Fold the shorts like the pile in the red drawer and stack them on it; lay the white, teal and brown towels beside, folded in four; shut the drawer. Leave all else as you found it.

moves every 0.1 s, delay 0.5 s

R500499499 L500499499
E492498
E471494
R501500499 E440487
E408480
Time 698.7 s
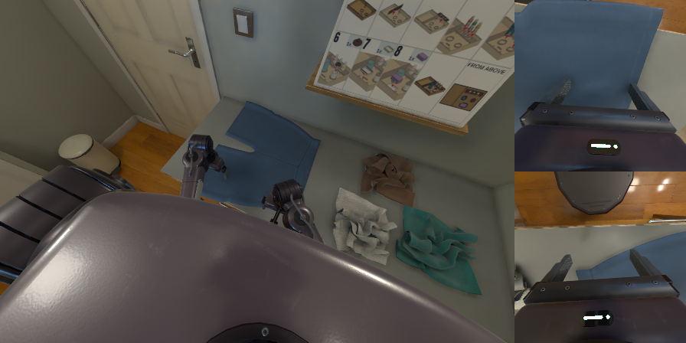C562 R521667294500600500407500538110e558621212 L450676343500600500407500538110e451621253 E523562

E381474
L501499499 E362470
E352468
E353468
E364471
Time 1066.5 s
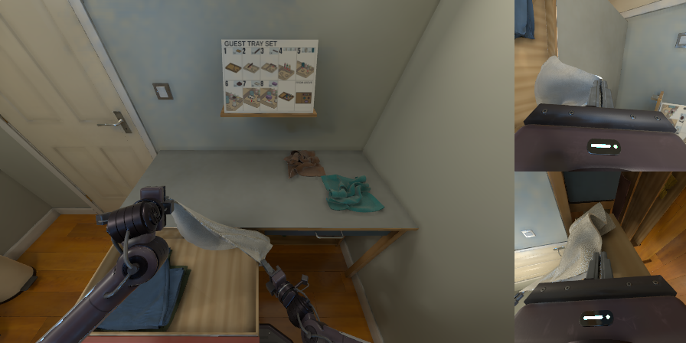C543 R506691317448531579517595474003e592618237 L425609335476563574500424565003e397610234 E500543

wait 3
R501490500500501500500 L501500499
R502481501499502500500e511494503 L501501498
R503477501499502499500 L502502498
R503477501500502499500 L502502498
R503478501499503500500 L501501498499500500500
R504478502499503500500 L501501498
R508477503498502500500 L501502498
R512475505497502501500 L502503498
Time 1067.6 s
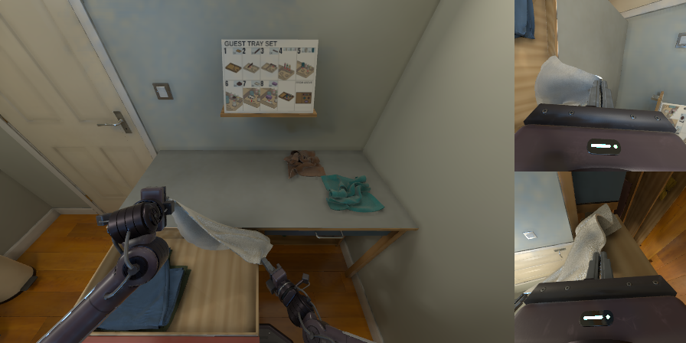C543 R506686318449533580517595472003e594617237 L426610335476563574500424565003e397610233 E500543

R514475506496503501500 L502502498
R514476506496503500500 L501502498
R514475506496503500500 L500502498
R514475506496503501500 L500502498
R514476506496503501500 L501503498
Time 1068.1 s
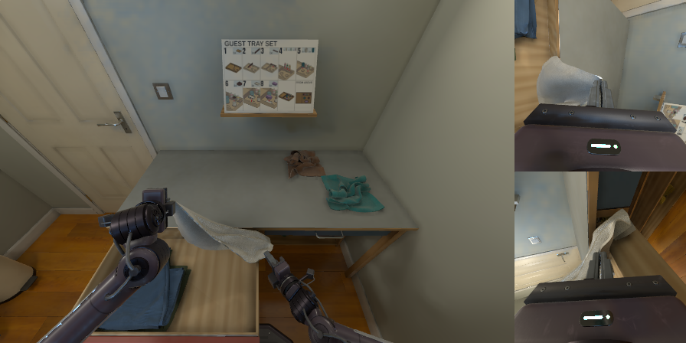C543 R510673319453536581517593469003e601612237 L426611335476564573500425566003e397610233 E500543

R514476506496502501500 L501503498
R514475506496502501500 L501502498
R514475505496503501500 L500502498500501499500
R514475506496503500500 L500503498
R514476505496502500500 L501503497
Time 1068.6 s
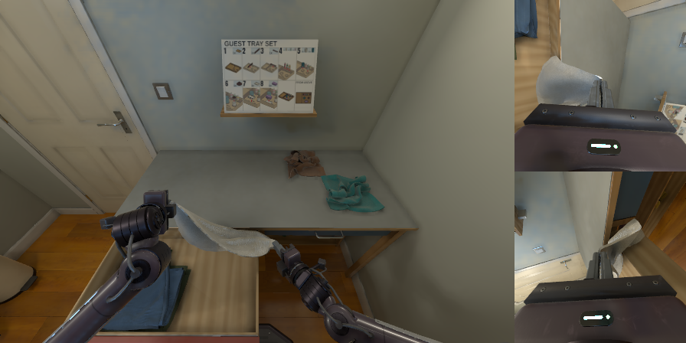C543 R517660323458542580514591460003e610604237 L426613334476564573500425566003e398611232 E500543

R512478505496502501500 L500502498
R510480505496501502500 L499502499
R509481504496501502500 L499502499
R509481504496501502500 L500502499501500499500
R510481504496501503500 L500502498
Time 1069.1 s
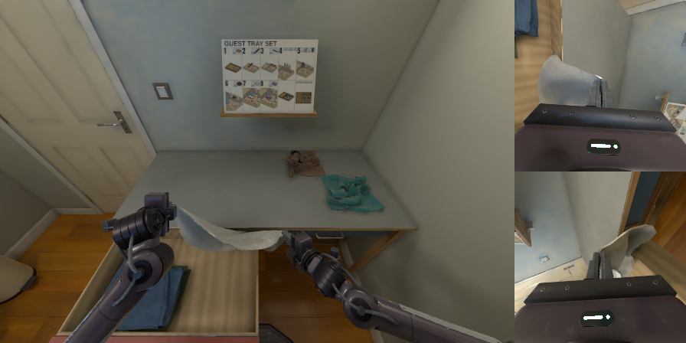C543 R525646327461548579511587453003e618594239 L427615334477564573500425566003e405616228 E500543

R510481504496501503500 L501502498
R509481505496500502500 L500502499
R509481505496500502500 L499503499
R509481504495501502500 L499503499501501500500
R509480504496501502500 L500502498
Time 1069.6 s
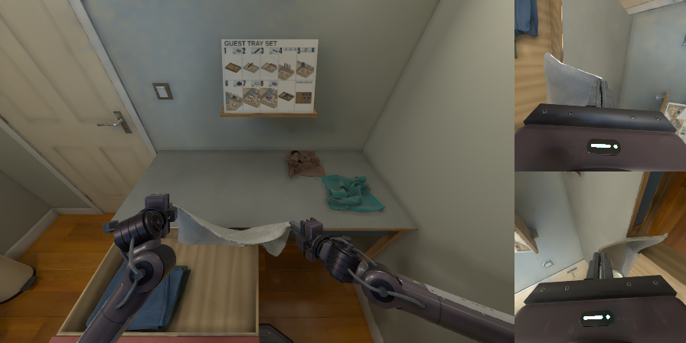C543 R531635330461552576507584446003e625583241 L427617334478564574499424565003e411619224 E500543

R510480504496501503500 L501502497
R509482503496501502500
R505489502 L499501500500500499500
R501496500499500501500 L498501500
hold
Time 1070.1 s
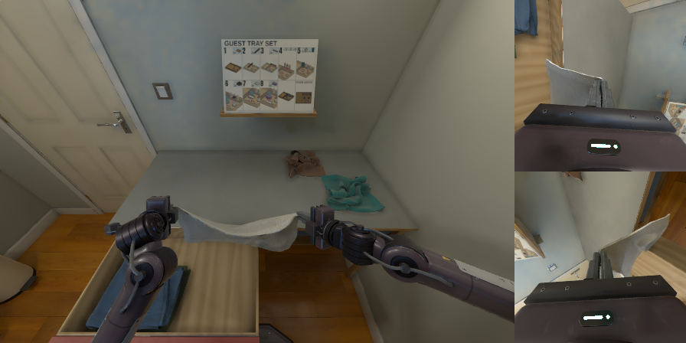C543 R536625333460556572503579439003e629571242 L427618333479563574500424565003e420622220 E500543

hold
R499500499
hold
hold
L498500498
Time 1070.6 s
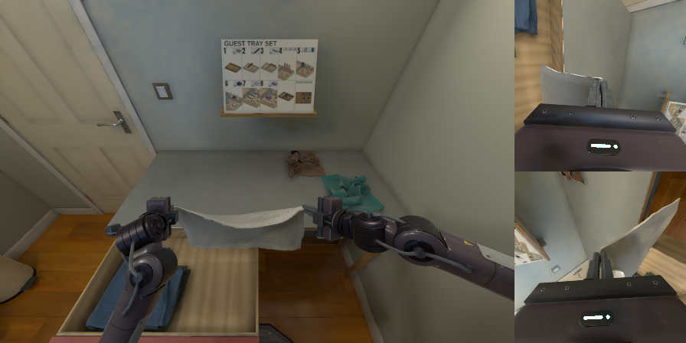C543 R539619334459559570500577436003e630564242 L427619334479563575500424565003e425623217 E500543

hold
hold
hold
hold
hold
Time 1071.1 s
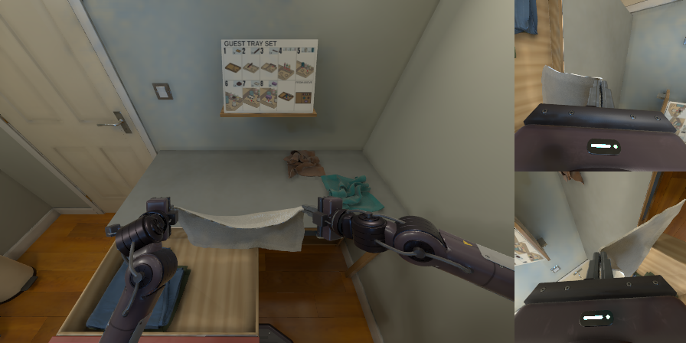C543 R539619334459559570500577436003e630565242 L427619333479563575500424565003e426623217 E500543

hold
L499499499
hold
hold
hold
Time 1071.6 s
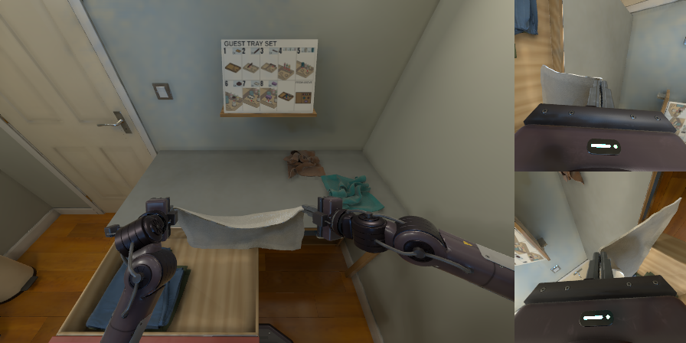C543 R539619334459559570500577436003e630565242 L426619333479563575500424565003e427623216 E500543

hold
hold
hold
hold
hold
